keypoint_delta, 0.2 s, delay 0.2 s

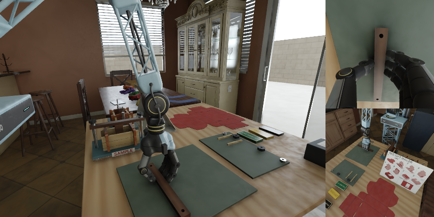R -29 408 509, 0 100 0, 89 0 45, 27, tips 0 -26 176, 30 24 178, 0 24 178, -30 24 178. Base. Camera 439, -1 29 96, 100 4 0

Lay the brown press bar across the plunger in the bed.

R500497500514499507486499493t500508497i500495499m500495499r500494498 B500500500
